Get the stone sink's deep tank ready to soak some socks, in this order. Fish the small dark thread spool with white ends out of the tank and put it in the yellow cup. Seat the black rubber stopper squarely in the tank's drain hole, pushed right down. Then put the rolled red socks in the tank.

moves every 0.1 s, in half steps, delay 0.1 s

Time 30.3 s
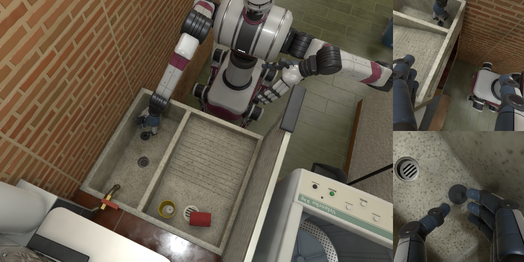C566 R450792381467594487449494586026t500478645i523521647m500521646r477521647e504681433 L571709394433573512514496599126t500576645i523426647m500426647r477426647e681700398

hold
hold
R495514496t500501500i500498500r500499500
R489530495t500505498i500496499m500498499r500497499
R485542496t500502500i500498500m500499500r500499500
R485542496t500506498i500497499m500497499r500497499
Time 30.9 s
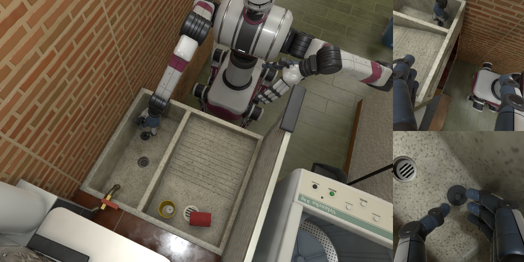C566 R449795380467594487449494586024t500479645i523520647m500521646r477520646e503684431 L571709394433573512514496599126t500576645i523426647m500426647r477426647e681700398

R487536496t500499501i500501500m500499501r500500501
R489528495t500501500i500499500r500499500
R494516498t500498501i500501500r500501500
Rt500498501
hold
